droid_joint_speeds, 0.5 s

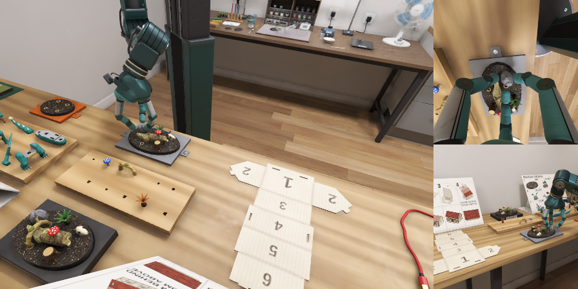R joints -83 -1 110 -40 -99 -109, 189 292 51, 0 1 -100, -100 -2 -1, 31, tips 0 -24 153, 21 12 152, -21 12 153. Torso joints 783. Base. Camera 307 887 477, -42 -62 -66, -85 52 5

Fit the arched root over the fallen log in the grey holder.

[0.15, 0.03, 0.23, 0.08, -0.31, 0.57, 0.54, 0.000, -0.039, 0.000, 0.031, 0.019, 0.000, -0.033, 0.019, 0.000, 0.000, 0.000, 0.000, 0.000]
